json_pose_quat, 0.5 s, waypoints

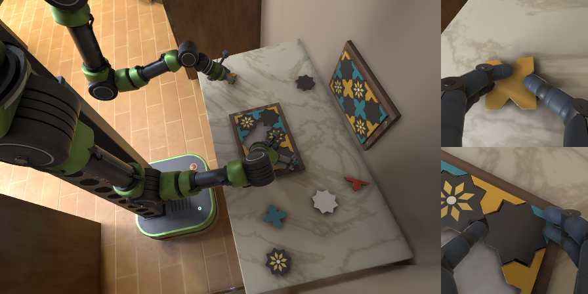R 568 -166 875, 66 18 -73, 48 -85 22, 66, tips 0 -42 146, 12 40 147, -12 42 147. L 459 254 860, 45 42 -79, 52 -84 -15, 22, tips 0 19 143, 12 -10 142, -12 -29 147. Camera 382 -495 1670, -2 46 -89, 98 -18 -12
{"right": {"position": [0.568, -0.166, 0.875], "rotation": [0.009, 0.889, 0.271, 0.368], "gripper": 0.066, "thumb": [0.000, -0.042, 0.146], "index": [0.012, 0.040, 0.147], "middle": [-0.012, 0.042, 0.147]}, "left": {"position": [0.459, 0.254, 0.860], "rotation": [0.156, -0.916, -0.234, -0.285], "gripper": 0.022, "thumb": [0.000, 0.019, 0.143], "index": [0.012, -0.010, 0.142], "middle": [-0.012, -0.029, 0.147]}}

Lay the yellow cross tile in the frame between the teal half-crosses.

{"right": {"position": [0.566, -0.173, 0.887], "rotation": [0.014, 0.894, 0.258, 0.367], "thumb": [0.000, -0.041, 0.146], "index": [0.012, 0.041, 0.147], "middle": [-0.012, 0.041, 0.147]}, "left": {"position": [0.460, 0.248, 0.881], "rotation": [0.155, -0.919, -0.218, -0.289], "gripper": 0.015, "thumb": [0.000, 0.021, 0.145], "index": [0.012, -0.020, 0.145], "middle": [-0.012, -0.018, 0.145]}}
